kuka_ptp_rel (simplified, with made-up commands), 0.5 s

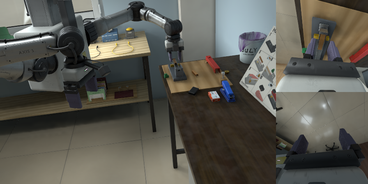R joints -7 114 20 116 117 -89 32, 379 -423 275, 0 0 -100, 0 -100 0, 94. L joints 102 67 -109 109 92 -80 -27, 475 380 76, 0 -1 -100, 93 38 -1, 37. Torso joints 179. Base. Camera 837 -1093 669, -34 82 -46, 94 32 -12

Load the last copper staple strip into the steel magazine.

R: PTP_REL {A1 0.22, A2 0.02, A3 0.03, A4 0.04, A5 0.19, A6 -0.22, A7 0.05}
L: PTP_REL {A1 -1.64, A2 -14.64, A3 0.20, A4 -16.30, A5 3.72, A6 2.02, A7 4.17}
SET_torso({t1 -1.9})
